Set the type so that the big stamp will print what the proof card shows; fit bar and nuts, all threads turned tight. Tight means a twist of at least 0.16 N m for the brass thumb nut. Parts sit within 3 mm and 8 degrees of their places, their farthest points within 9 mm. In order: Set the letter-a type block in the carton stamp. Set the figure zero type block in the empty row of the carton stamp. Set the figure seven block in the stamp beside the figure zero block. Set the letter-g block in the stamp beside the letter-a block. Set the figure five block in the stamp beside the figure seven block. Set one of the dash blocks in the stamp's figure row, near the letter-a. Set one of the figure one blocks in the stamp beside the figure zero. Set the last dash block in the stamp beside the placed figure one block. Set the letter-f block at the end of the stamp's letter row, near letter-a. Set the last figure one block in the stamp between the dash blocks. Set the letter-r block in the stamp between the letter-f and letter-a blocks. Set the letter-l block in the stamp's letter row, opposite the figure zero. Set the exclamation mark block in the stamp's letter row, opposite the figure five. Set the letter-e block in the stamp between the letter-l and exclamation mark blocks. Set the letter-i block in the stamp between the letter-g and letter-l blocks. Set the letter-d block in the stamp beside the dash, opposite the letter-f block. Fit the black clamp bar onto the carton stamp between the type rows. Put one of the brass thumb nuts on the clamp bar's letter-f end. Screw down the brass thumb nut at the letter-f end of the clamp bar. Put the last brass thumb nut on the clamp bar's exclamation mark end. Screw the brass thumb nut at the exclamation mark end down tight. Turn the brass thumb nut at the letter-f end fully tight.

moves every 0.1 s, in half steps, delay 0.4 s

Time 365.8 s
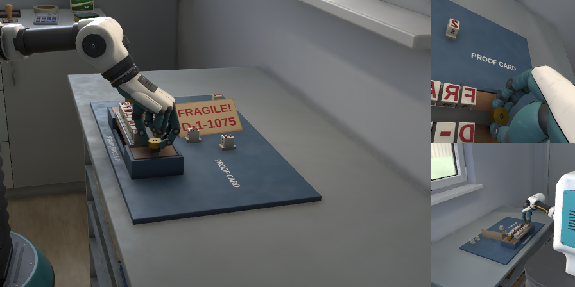C524 R476614511500600500599500487018t514529624i525560625m507563625r490542556l478542551e375569535

R494496492498520501500t501530486i499491496m505473486
R492496493498514501500t497527488i498491496m506473485
R491496495498514501500
R491498495500514503500t493525488i498490496
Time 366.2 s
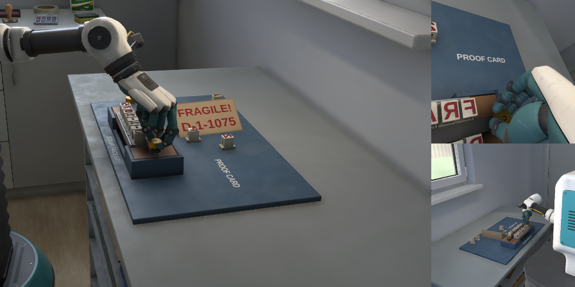C524 R477613513501600500593500463009t519535622i523554623m499564626r490543556l478542551e375572539

R489498493500512503500
R489496493500508503500t492524488m497475486
hold
Rt492524488i499495498m497474485
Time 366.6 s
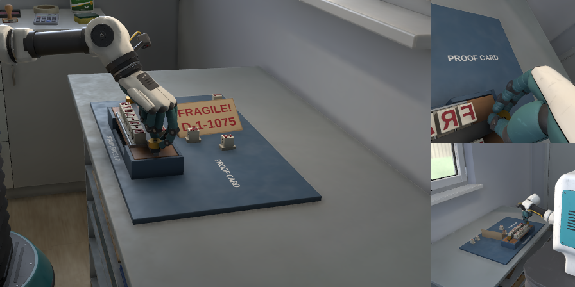C524 R477613512502600500589499454005t523538622i522554623m508562626r490543556l478542551e376572541

Rt492523489i498493496m498475486
hold
R496496501500500500500
hold
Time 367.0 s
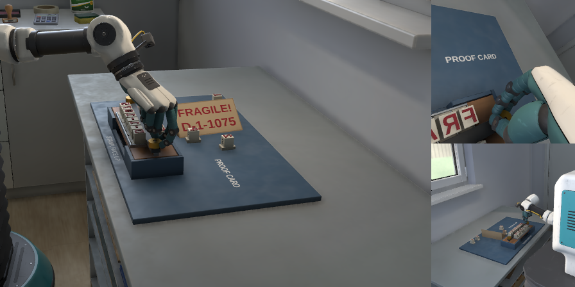C524 R477613513501600500587499450003t520538622i522550622m507563626r490543556l478542551e376572542

hold
Rt492525488i499491497m497473486
hold
R497496502500500500500
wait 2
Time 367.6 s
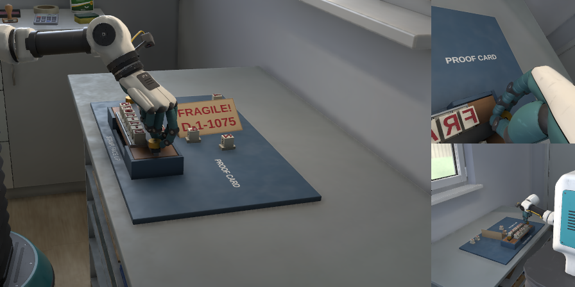C524 R478613513502600501586499450003t519538622i521549621m507563626r490543556l478542551e376572542

hold
R497496502500500500500i499494497
Rt493525487i499495497
Ri499494496
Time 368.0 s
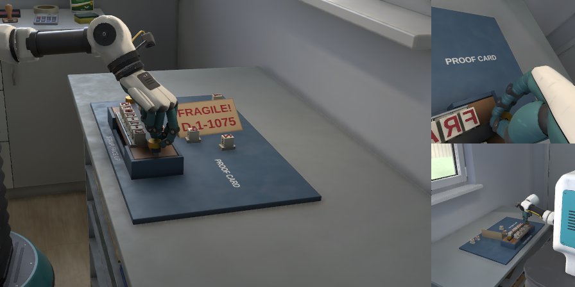C524 R478613513503600501586498449003t518537623i521547622m508562626r490543556l478542551e377572543

Rt494526487i499493496m496473485
Rt498523489
Rt506525487m497483492
Rt507519489m498486493
